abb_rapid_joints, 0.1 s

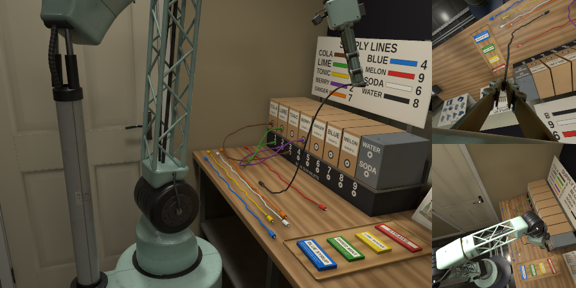R joints 78 1 98 -16 68 49, 73 -606 506, -20 -28 -94, 84 -54 -2, 15. Torso joints 24. Base. Camera -791 156 638, 89 -32 -32, -33 -94 2
MoveAbsJ [77.8,0.5,98.3,-15.9,68.0,49.1], vmax, fine, tool0;
g_MoveTo 14.5;
Set_torso [24.1];
Set_base [0.0,0.0,0.0];

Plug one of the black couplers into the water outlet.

MoveAbsJ [78.8,0.7,101.6,-12.8,61.5,39.3], vmax, fine, tool0;
g_MoveTo 0.0;
